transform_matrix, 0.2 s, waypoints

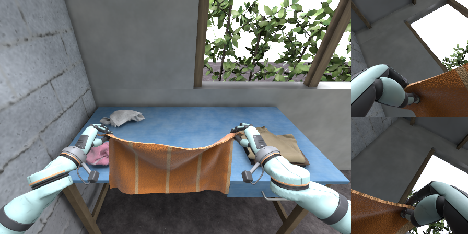R 529 -195 1134, 77 34 -54, 57 0 82, 0, tips 14 37 103, 17 46 105, 1 45 105. L 528 222 1135, 77 -34 -54, -57 0 -82, 0, tips 13 -33 105, 18 -42 106, 2 -44 107. Base. Head 0 32. Camera 93 0 1491, 83 0 -55, 0 -100 0
right matrix: -0.281 0.573 0.769 0.529 0.939 0.000 0.343 -0.195 0.197 0.819 -0.539 1.134; gripper: 0.000; thumb: 0.014 0.037 0.103; index: 0.017 0.046 0.105; middle: 0.001 0.045 0.105
left matrix: -0.276 -0.571 0.773 0.528 -0.942 -0.002 -0.337 0.222 0.194 -0.821 -0.537 1.135; gripper: 0.000; thumb: 0.013 -0.033 0.105; index: 0.018 -0.042 0.106; middle: 0.002 -0.044 0.107
base: 0.000 0.000 0.000
head: 0.001 0.550

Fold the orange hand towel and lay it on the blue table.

right matrix: -0.280 0.577 0.767 0.534 0.939 0.001 0.343 -0.195 0.198 0.817 -0.542 1.132; thumb: 0.019 0.073 0.078; index: 0.015 0.018 0.089; middle: 0.005 0.032 0.097
left matrix: -0.274 -0.576 0.770 0.533 -0.942 -0.002 -0.337 0.223 0.195 -0.817 -0.542 1.132; thumb: 0.020 -0.076 0.076; index: 0.014 -0.014 0.087; middle: 0.005 -0.026 0.096
base: -0.003 0.000 0.000
head: 0.003 0.551
